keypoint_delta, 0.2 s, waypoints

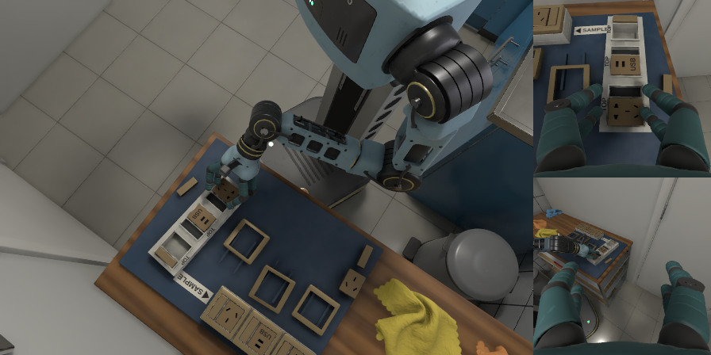R -241 579 606, -8 49 -87, -100 -5 7, 112, tips 19 -66 131, 19 66 131, -19 66 131, -19 -66 131. L -86 909 220, -44 74 -51, -76 0 65, 51, tips 19 34 131, 19 -33 131, -19 -36 132, -19 35 132. Base. Camera 987, 2 96 27, 100 -2 0

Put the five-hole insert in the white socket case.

R500500500499500499499499499 L545488469495495496507494491t500502500i500496500m500496499r500508499 B500500500
